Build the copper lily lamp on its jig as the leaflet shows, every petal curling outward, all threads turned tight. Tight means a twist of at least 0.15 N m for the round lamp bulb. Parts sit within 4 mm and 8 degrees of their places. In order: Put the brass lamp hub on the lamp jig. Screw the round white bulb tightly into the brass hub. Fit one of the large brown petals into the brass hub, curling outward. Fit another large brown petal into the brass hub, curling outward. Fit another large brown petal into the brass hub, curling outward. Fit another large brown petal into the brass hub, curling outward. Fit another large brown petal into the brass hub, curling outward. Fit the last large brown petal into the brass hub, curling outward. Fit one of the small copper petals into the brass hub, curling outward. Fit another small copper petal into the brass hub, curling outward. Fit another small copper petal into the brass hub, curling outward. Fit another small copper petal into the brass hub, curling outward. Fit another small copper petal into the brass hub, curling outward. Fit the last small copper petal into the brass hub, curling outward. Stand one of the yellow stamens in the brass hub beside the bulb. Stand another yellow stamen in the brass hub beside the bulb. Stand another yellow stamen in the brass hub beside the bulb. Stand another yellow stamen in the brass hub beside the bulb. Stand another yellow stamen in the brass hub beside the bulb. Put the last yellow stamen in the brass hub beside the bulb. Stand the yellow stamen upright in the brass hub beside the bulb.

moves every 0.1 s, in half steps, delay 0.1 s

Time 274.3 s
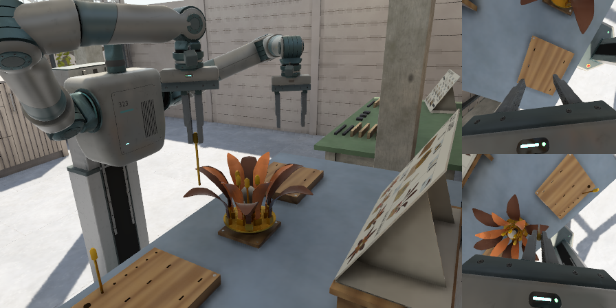C520 R478564453499600500400499495012e406497409 L550586546500600500400500507073e537522630

R622466590499454498500e631490585
R622482590499458498500e628500588
R618506587499464498500e623516584
R601552574501472497500e609538565
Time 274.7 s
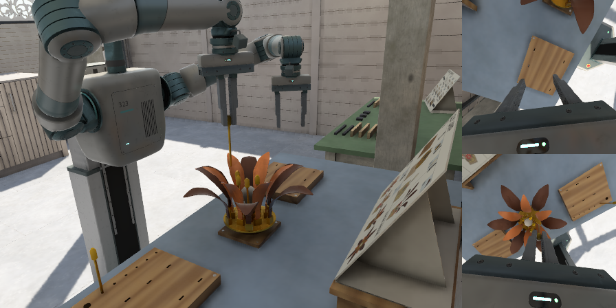C520 R499558467499600500405499469012e427495422 L550585546500600500400500507073e537522630

R578592556501482497500e588554541
R545624531501490497500e563564511
R520632514
R504624502
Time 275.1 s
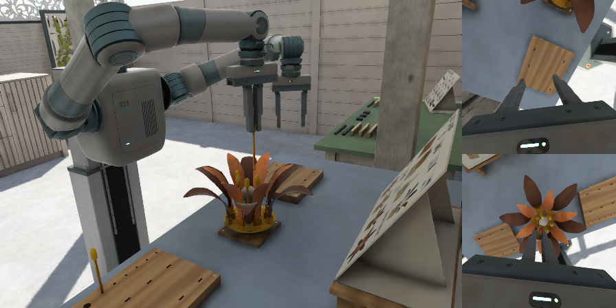C520 R514570478499600500410499457012e443502430 L550586547500600500400500507073e537522630

R497606499
R497580499
R497558499
R497532499
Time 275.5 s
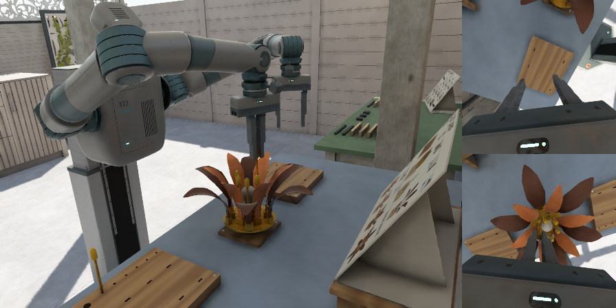C520 R515589479500600500410500456012e447511428 L550585546500600500400500507073e537522631

hold
hold
hold
hold
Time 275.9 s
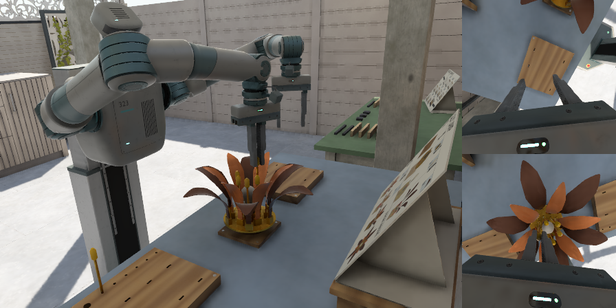C520 R515593479500600500410500456012e448513427 L550585546500600500400500507073e537522631

hold
hold
R495500499
hold
hold
R496498498
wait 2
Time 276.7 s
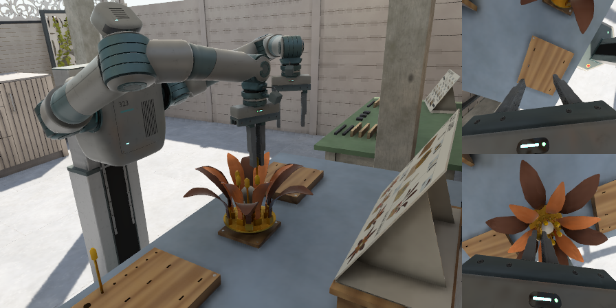C520 R514593478500600500410500456012e447513427 L550585546500600500400500507073e537522631

R497500499
R497504499
R497508499
R497512499
R497512499
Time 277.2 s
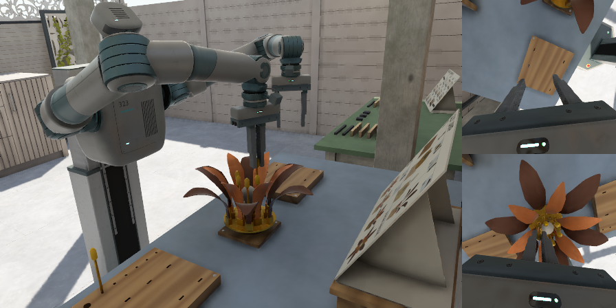C520 R515594478500600500410500456012e448513427 L550585546500600500400500507073e537522631

R497514499
R497512499
R497512499
R497512499e505504504
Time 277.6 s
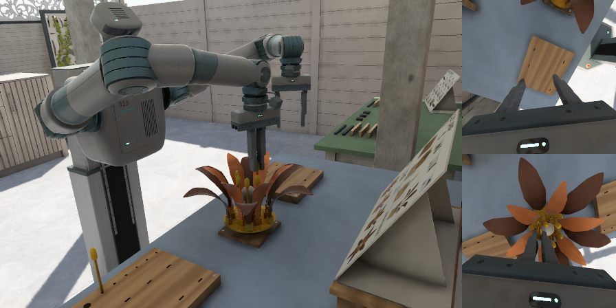C520 R515597478500600500410500456012e448515426 L550585546500600500400500507073e537522631

R498512501
R498512501
R497512499
R497512499
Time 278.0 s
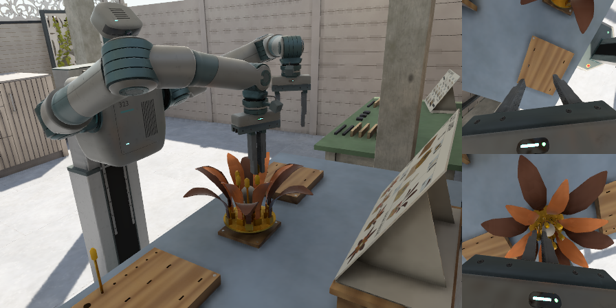C520 R515599478500600500410500456012e448515427 L550585546500600500400500507073e537522631

R497514499
R497514499
R496514500
R496512500
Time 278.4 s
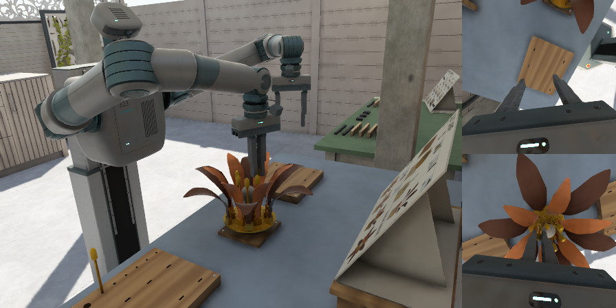C520 R515602478500600500410500456012e449516427 L550585546500600500400500507073e537522630

R496510500
R497508499
hold
hold
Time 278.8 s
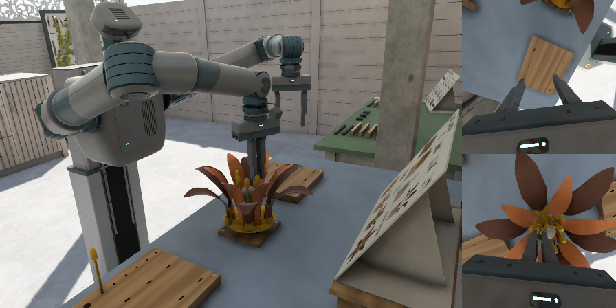C520 R515604478500600500410500456012e449518426 L550585546500600500400500507073e537522630

hold
R497498499500500500514
hold
hold
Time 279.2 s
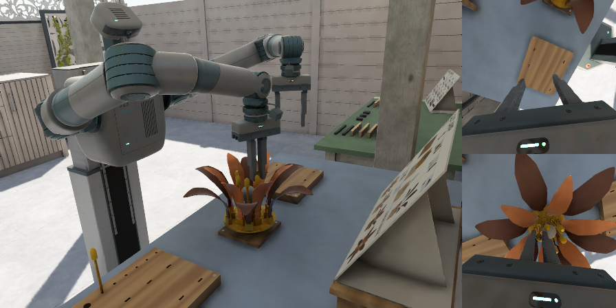C520 R515604478500600500410500456026e449518426 L550585546500600500400500507073e537522630

hold
hold
hold
hold
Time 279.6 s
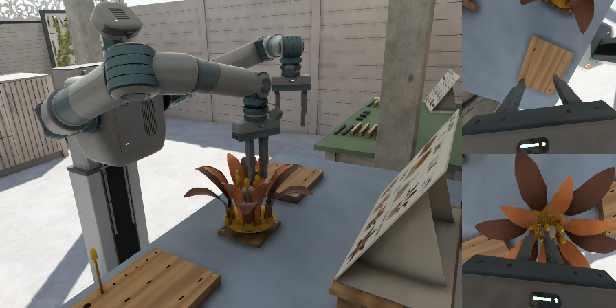C520 R515604478500600500410500456026e449518426 L550585546500600500400500507073e537522630

hold
R496476500
R496448500
R491410496
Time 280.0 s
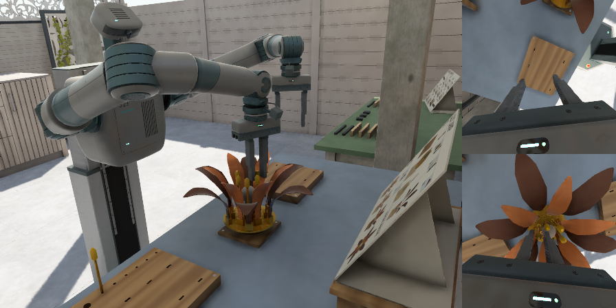C520 R515602478500600500410500456026e449518426 L550586546500600500400500507073e537522630

R481386488500504500500
R456380470500510500500e446436484
R431390451500518500500e423438465
R404420430500526500500e400450443
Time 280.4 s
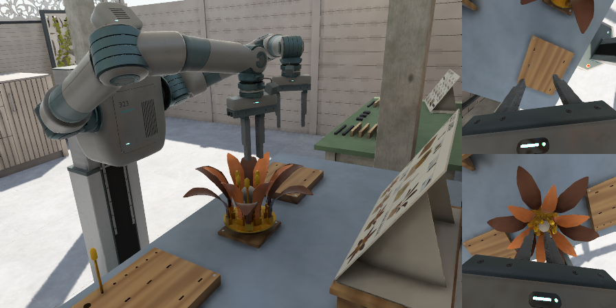C520 R511585476500600500409500459026e444510426 L550585546500600499400500507073e537522630

R387452417500534500500e386468431
R377484408500540500500e379486424
R374504408501544502500e375498424
R374518408501546502500e374510427
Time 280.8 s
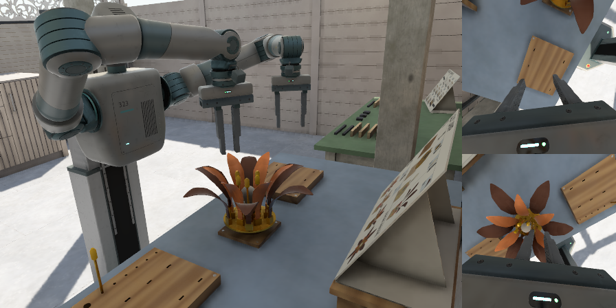C520 R494577462501600500403501477026e426502415 L550585546500600500400500507073e537522630

R372526409501546502500e370518431
R372528409501546502500e367524438
R372530409501546502500e363532443
R374530408501546502500e362538450
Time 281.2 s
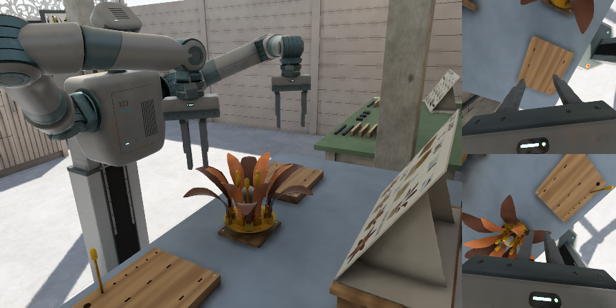C520 R473581447501600500400501503026e404504403 L550585546500600499400500507073e537522631

R375530409499548503500e358546455
R375530409499548503500e356552463
R376530411498546501500e354560471
R373532411498544501500e352568480
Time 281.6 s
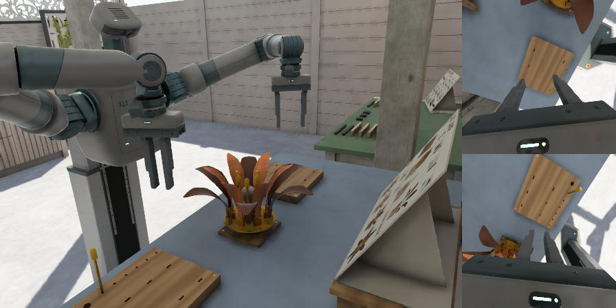C520 R453586432501600500404501530026e380511395 L550585546500600500400500507073e537522631

R376532411500540500500e350578488
R376538411501534502500e355586496
R380546414499528503500
R395562423499520503500
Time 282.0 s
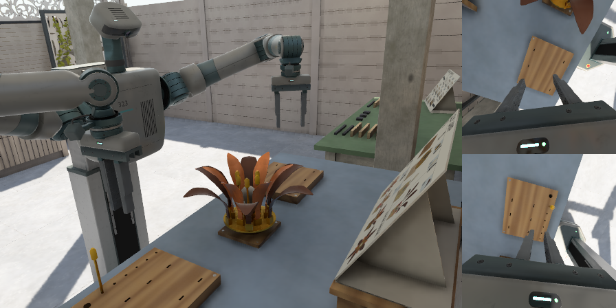C520 R433592417501600501413501550026e354523393 L549585546500600500400500507073e537522631

R413576438
R443584460
R471584480
R489570493
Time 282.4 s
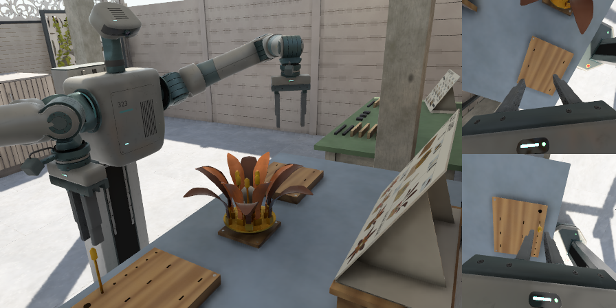C520 R420605408501600501417500556026e336539394 L549585546500600500400500507073e537522630

R497554499
R498530501
hold
hold
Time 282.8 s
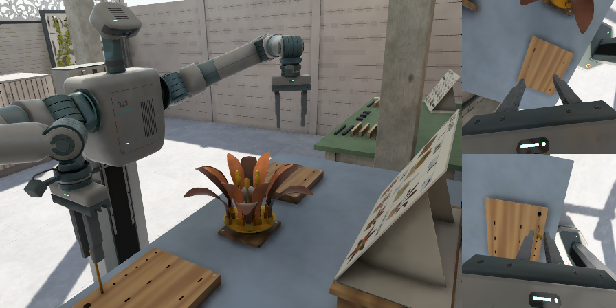C520 R420613407500600500417500555026e336542394 L550585546500600500400500507073e537522630

R499500503
hold
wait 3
R500498504
hold
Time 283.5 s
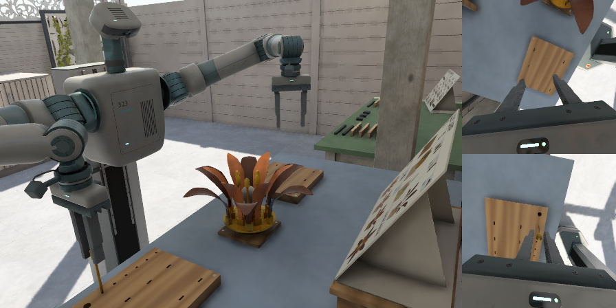C520 R420614407500600500417500556026e336543394 L550585546500600500400500507073e537522630

hold
hold
hold
R498498501500500500474
hold
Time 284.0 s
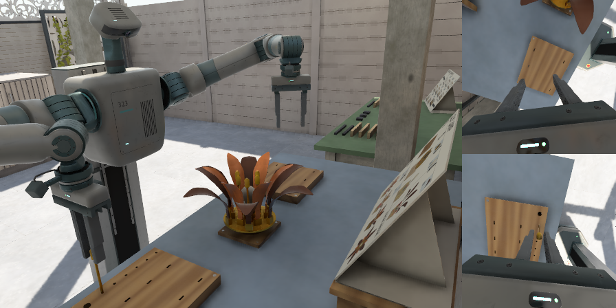C520 R420614408500600500417500556026e336542394 L550585546500600500400500507073e537522630

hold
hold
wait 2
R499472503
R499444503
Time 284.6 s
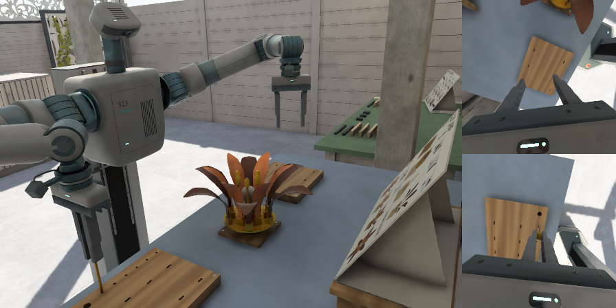C520 R420614407500600500417500556012e336542394 L550585546500600500400500507073e537522630

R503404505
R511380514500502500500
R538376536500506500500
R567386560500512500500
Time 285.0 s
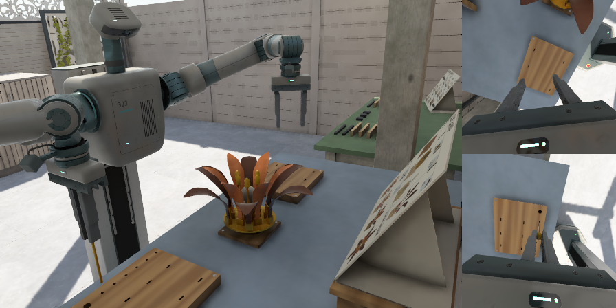C520 R421599408501600500417500556014e336539394 L549585546500600500400500507073e537522630

R592406582498520501500e619392491
R606422595500526500500e635388500
R612432601500534500500e642388510
R613438602502542499500e643396521
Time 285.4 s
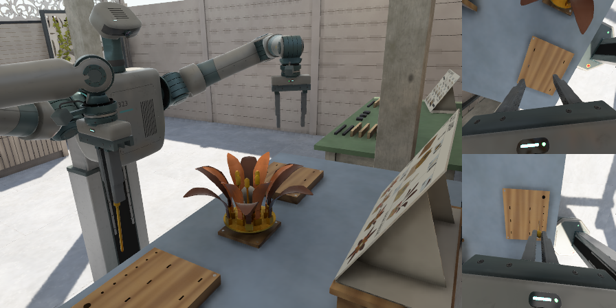C520 R436583421500600499424500565012e353524393 L550585546500600500400500507073e537522630

R613440602502546499500e643400532
R613442602502548499500e641406543
R615442601501548497500e637412553
R615442601501548497500e633418562
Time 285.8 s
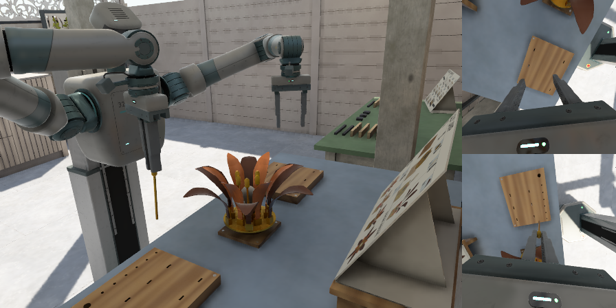C520 R455574437499600500443500582012e376506398 L550585546500600500400500507073e537522630

R615442601501548497500e630422571
R615442601501546497500e626428581
R614442599501546497500e621434588
R614442599501546497500e617442593
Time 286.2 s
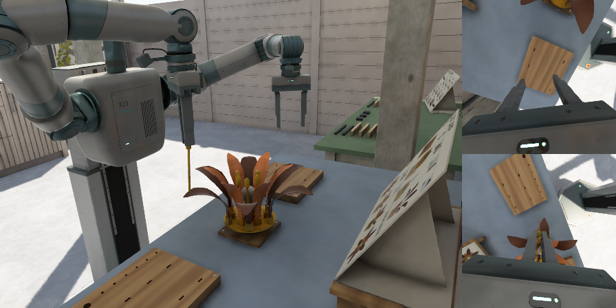C520 R474564453499600500467500594012e398493409 L550585546500600500400500507073e537522630

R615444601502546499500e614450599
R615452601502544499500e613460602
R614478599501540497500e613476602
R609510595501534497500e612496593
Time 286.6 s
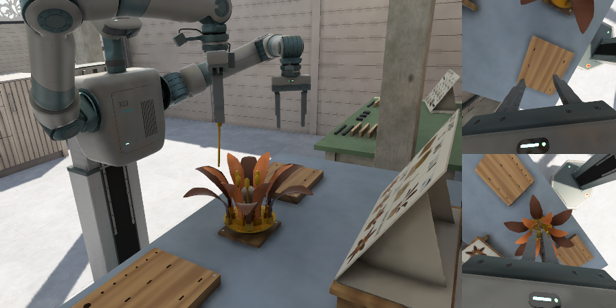C520 R493556470499600500492500600012e417483425 L550585546500600500400500507073e537522630

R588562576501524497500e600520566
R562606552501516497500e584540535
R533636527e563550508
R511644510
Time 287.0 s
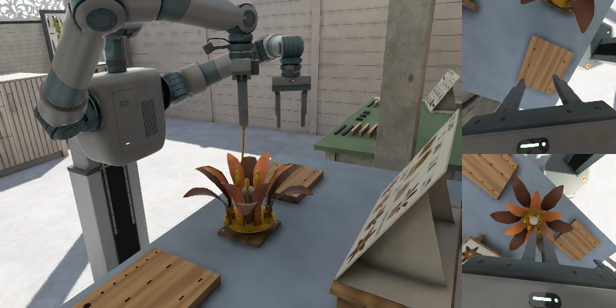C520 R507566482500600500506500600012e434484438 L550586547500600500400500507073e537522630

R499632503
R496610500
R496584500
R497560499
